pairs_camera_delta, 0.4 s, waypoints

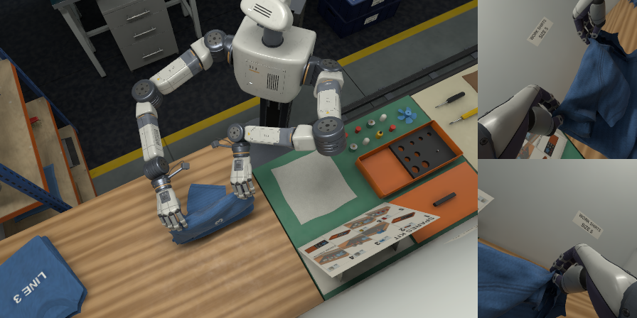R -199 233 1224, 33 84 43, 17 40 -90, 0, tips 16 45 122, 24 56 125, 4 56 126, -13 50 122, -27 51 110. L 18 125 1264, 28 78 56, 25 -62 74, 2, tips 17 -44 122, 21 -62 126, 4 -60 126, -13 -54 122, -28 -55 109. Base. Camera 2201, -4 -42 -91

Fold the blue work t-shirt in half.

R: position x=-1 y=+14 z=+41 rotation rx=-1.0 ry=+0.4 rz=-0.2 thumb thumb_x=+3 thumb_y=+24 thumb_z=-13 index index_x=-4 index_y=-17 index_z=-8 middle middle_x=+1 middle_y=-10 middle_z=-5 ring ring_x=+0 ring_y=+0 ring_z=+0 little little_x=+0 little_y=+0 little_z=+0 | L: position x=-2 y=+14 z=+41 rotation rx=-2.8 ry=+1.2 rz=-0.5 grip=-2 thumb thumb_x=+1 thumb_y=-23 thumb_z=-12 index index_x=-1 index_y=+20 index_z=-8 middle middle_x=+1 middle_y=+10 middle_z=-5 ring ring_x=+0 ring_y=+1 ring_z=+0 little little_x=+0 little_y=+0 little_z=+0 | base forward=+0 left=+0 turn_left=+0.0
